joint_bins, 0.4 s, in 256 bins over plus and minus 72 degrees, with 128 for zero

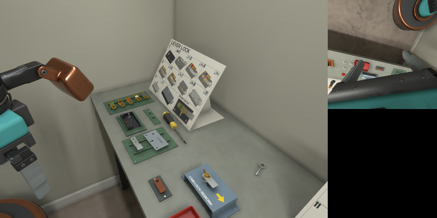R joints 72 -1 82 0 99 -72, 236 -545 303, 0 0 -100, 0 100 0, 110. Camera 189 -865 574, 68 47 -57, 56 -83 -2

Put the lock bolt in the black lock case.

125 128 130 128 126 143 159
